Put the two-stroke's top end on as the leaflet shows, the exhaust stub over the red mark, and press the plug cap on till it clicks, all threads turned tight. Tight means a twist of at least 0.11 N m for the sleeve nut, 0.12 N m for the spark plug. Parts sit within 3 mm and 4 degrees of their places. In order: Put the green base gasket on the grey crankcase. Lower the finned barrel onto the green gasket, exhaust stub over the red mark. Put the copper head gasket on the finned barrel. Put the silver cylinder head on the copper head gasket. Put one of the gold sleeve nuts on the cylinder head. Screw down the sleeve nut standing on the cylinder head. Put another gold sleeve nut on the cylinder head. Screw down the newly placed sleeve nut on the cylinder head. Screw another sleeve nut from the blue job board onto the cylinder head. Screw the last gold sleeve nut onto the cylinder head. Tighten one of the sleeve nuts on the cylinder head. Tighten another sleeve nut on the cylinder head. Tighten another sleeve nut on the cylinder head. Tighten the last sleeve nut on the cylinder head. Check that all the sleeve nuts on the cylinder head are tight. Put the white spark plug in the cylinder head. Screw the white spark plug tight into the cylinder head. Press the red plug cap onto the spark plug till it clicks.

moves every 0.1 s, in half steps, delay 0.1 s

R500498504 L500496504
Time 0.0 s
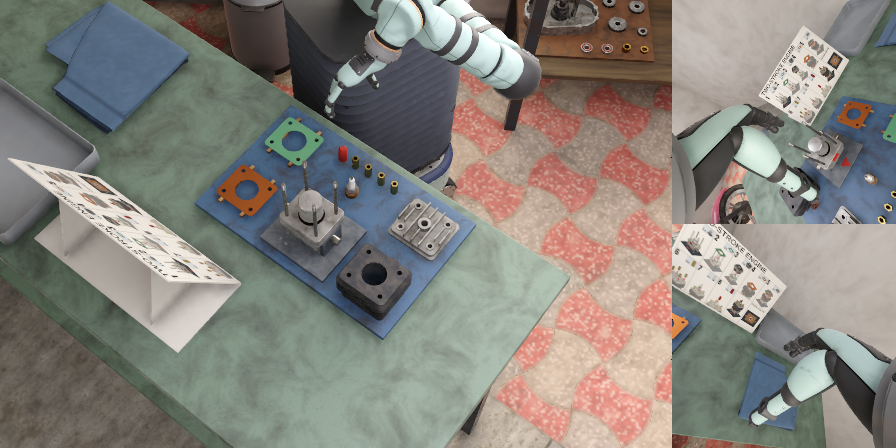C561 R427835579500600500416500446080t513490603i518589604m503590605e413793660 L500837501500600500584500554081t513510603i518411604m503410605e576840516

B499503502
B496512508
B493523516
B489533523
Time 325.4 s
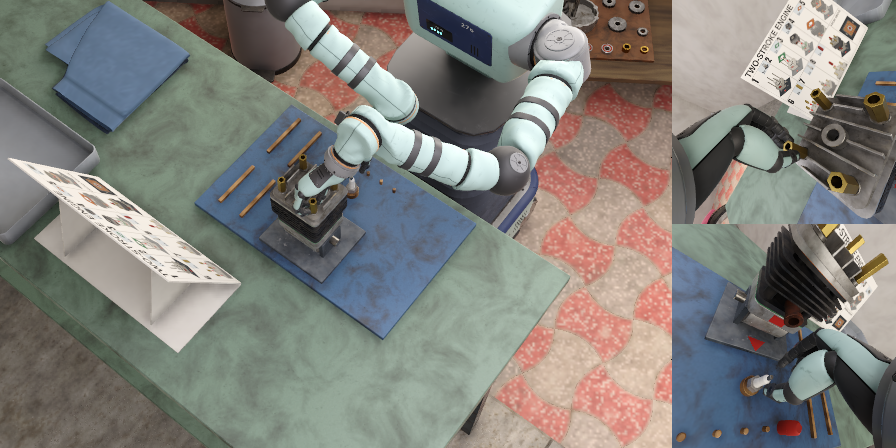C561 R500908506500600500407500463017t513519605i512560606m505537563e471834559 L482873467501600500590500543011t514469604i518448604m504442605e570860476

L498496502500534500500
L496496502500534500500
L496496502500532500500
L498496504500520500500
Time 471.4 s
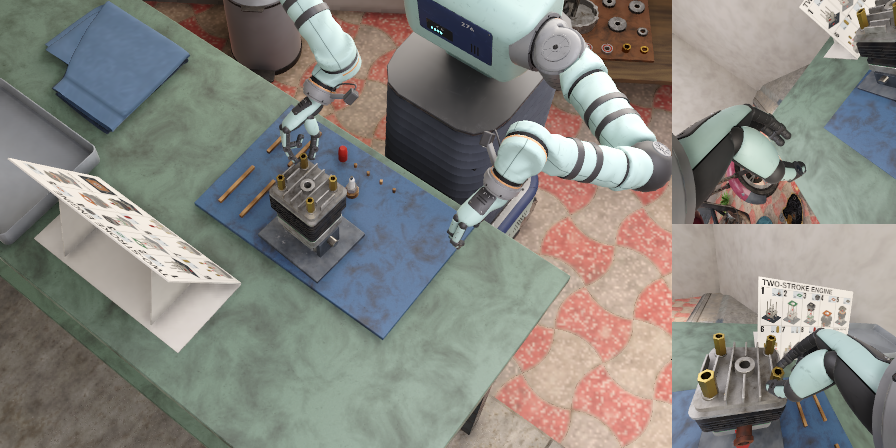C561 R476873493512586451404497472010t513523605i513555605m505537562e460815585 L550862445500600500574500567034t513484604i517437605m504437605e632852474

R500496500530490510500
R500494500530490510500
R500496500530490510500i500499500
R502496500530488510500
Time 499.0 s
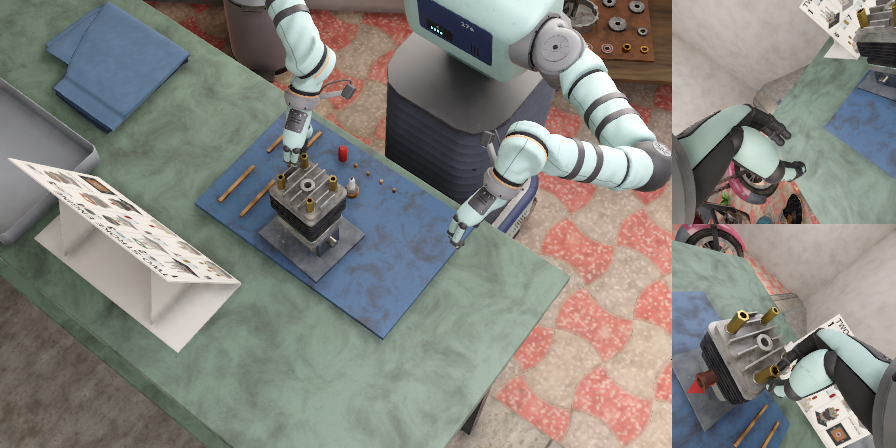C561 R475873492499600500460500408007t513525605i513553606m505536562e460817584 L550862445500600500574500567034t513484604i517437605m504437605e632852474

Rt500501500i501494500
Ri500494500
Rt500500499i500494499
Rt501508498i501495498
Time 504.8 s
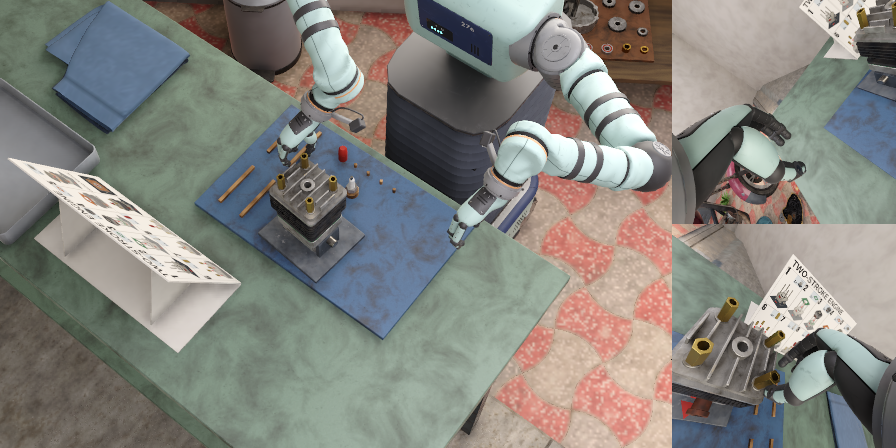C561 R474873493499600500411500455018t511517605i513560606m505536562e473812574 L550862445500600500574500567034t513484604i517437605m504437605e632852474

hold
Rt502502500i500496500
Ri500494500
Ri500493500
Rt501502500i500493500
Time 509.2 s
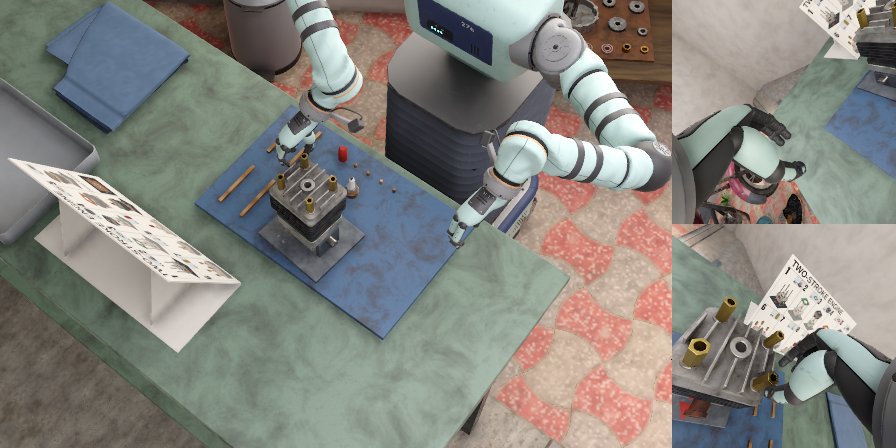C561 R473873493499600501411500454018t511518604i513560605m505537563e473812574 L550862446500600500574500567034t513484604i517437605m504437605e632852474

hold
Rt503503500
hold
Rt504503500
hold
Rt504503500
Rt504503500
hold
Rt504503500
Rt505503500
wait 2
R500496502500496500500
R500496502500490500500t505503499
R500498500500486500500
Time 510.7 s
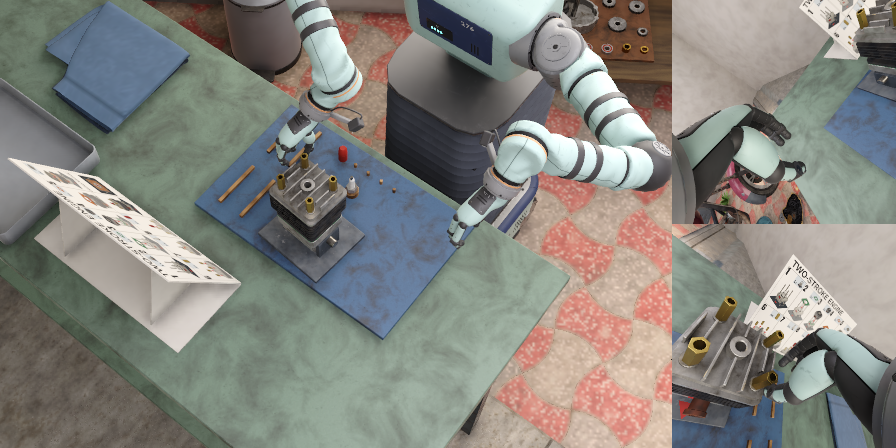C561 R473873493499600501412500452018t512518605i513560605m505537563e472812575 L550862445500600500574500567034t513484604i517437605m504437605e632852474

R500498500500486500500
R500496502498486500500
R500496502500484500500
R500498502500484500500
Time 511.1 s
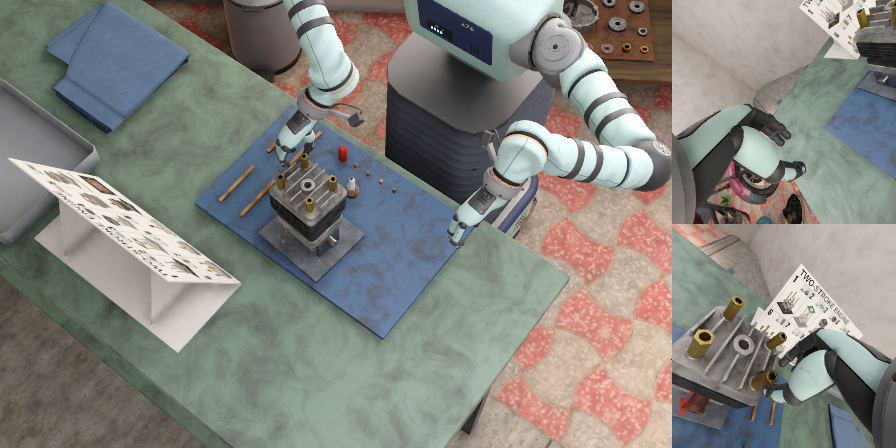C561 R473873493499600500417499444018t514518604i513560605m505537563e470812576 L550862445500600500574500567034t513484604i517437605m504437605e632852474

R502498502500486500500t502504500
R500496502500486498500
R500496502500484498500t501503500
R500498502500486500500
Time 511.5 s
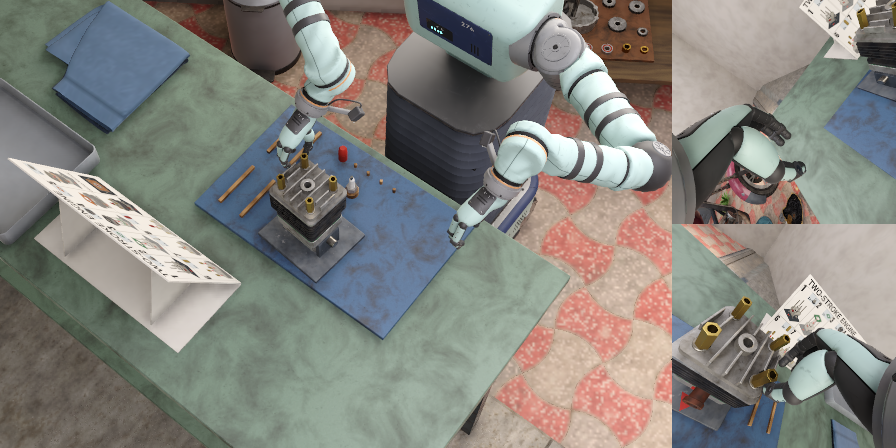C561 R473873493499600501425500433017t515519605i513560605m505537563e467813579 L551862445500600500574500567034t513484604i517437605m504437605e632852474

R500498502500486500500t500502499
R500496504500490500500
Rt499502500
R498498504500498500500t499501500
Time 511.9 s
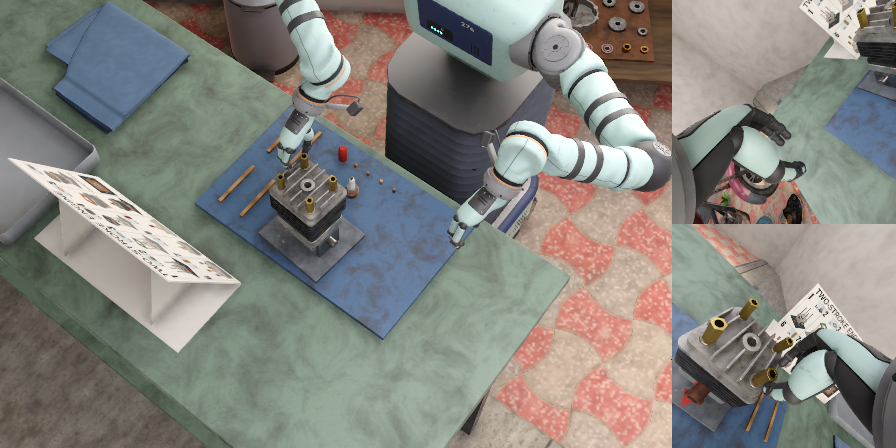C561 R473873493499600501431500427016t515520604i513560605m505537563e466814580 L550862445500600500574500567034t513484604i517437605m504437605e632852474

hold
Rt499500500
R504496502t499501500i500497500
R514494504t500505499i501495499m500500499
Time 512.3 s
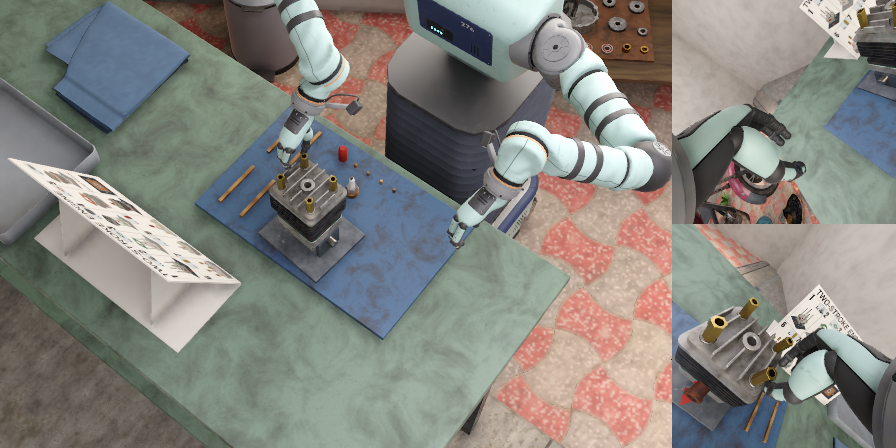C561 R473873493499600501432500427016t514520604i513560605m505537563e466814580 L550862445500600500574500567034t513484604i517437605m504437605e632852474

R520494506496502498500t501513497i502487497m500500497
R516494504490504494500t502521493i503480493
R508494504486506488500t502517495i502485495m500500497
R502496504478508484500t501493502i498508503m500500502
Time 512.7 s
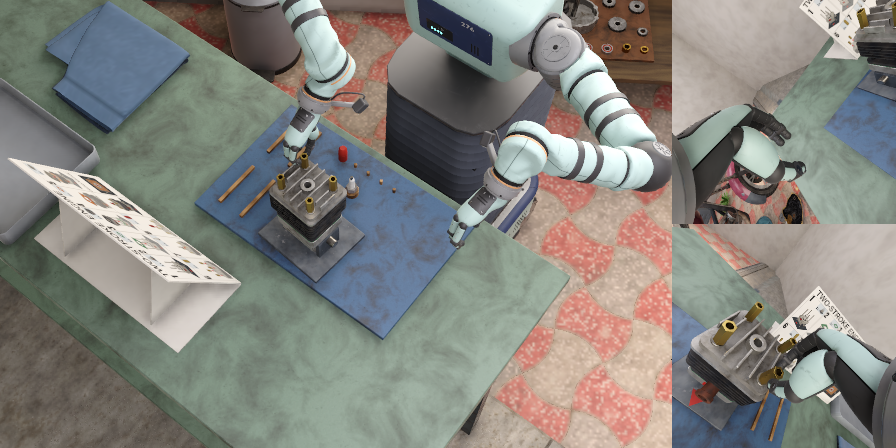C561 R476873493501600497431499428003t511527603i514550603m505537560e466813580 L551862445500600500574500567034t513484604i517437605m504437605e632852474

R500496504474510482500t503490503i498510503m500500502
R500496504472512480500t503490502i498511502
R500498504472512478500t501495500i499504500m500500501
R498498506472512478500t500500499i500499500m500500501
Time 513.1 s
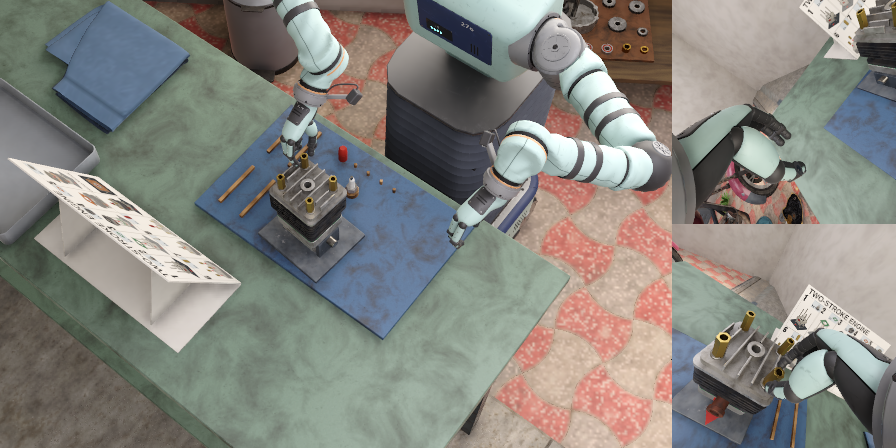C561 R477873493515596476424496435016t513519605i512560606m505537561e458817587 L551862445500600500574500567034t513484604i517437605m504437605e632852474

R496500508472512480500
R496500508472512480500
R498500506472512478500t499501500
R500500506472510478500
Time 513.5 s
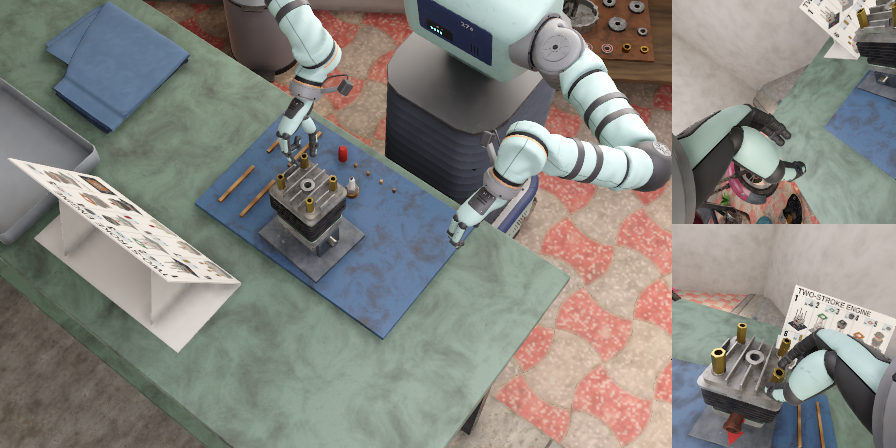C561 R477873493525587457419495442015t513520604i513558606m505536562e453821592 L550862445500600500574500567034t513484604i517437605m504437605e632852474

R498500506472510480500
R498500506472512480500
R500502506474512480500
R500500506478510484500
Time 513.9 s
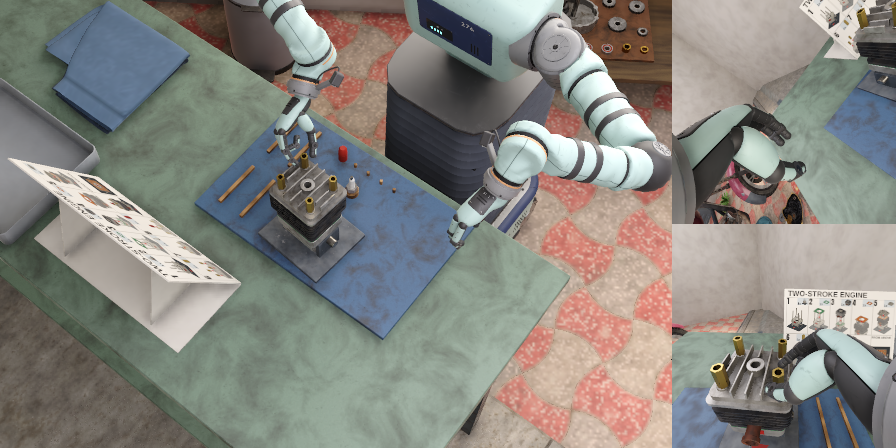C561 R477873493534568435413498451014t512521604i513558606m505536562e447830597 L550862445500600500574500567034t513484604i517437605m504437605e632852474

R502498504480508488500
R500500504486506490500
R500500504492502494500
R500498502
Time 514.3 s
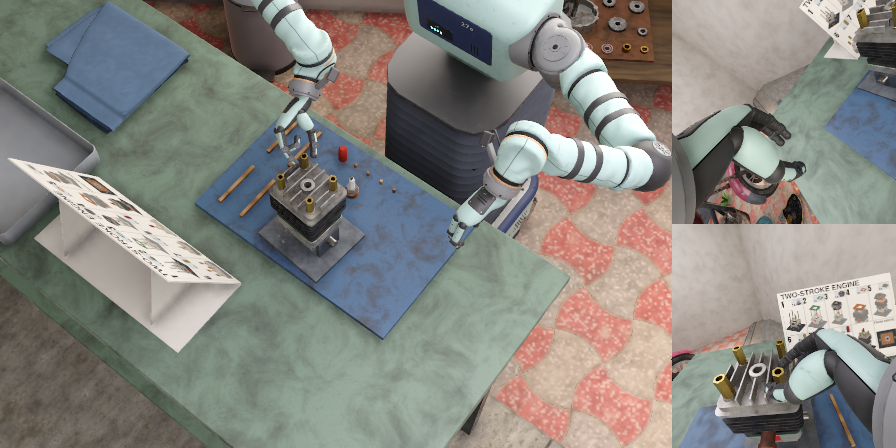C561 R477873493536556426410500456014t512521604i513558606m505536562e445835598 L550862445500600500574500567034t513484604i517437605m504437605e632852474

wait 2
Ri500497499
Rt500504500i500493499
Ri500494500
Rt500504500i500496500
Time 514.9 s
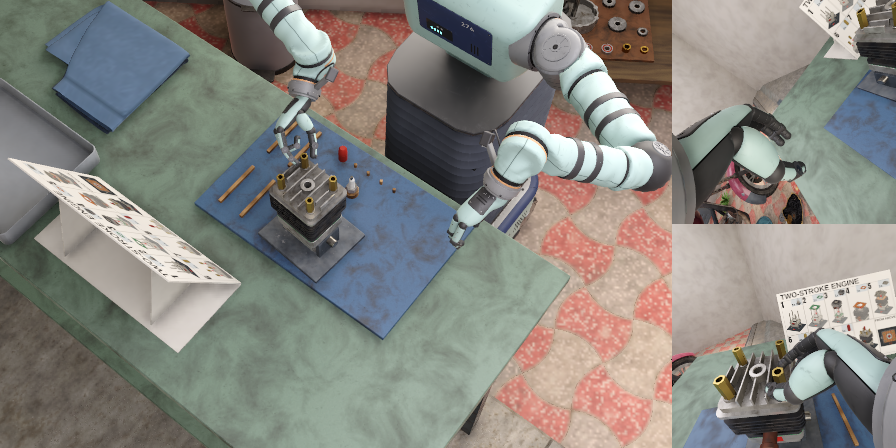C561 R477873493536556425410500456010t512522604i513554605m505536562e445835598 L550862445500600500574500567034t513484604i517437605m504437605e632852474

Rt500503500i500495500
Rt500503500i500495500
Rt500503500i500498500
Rt500504500i500500499
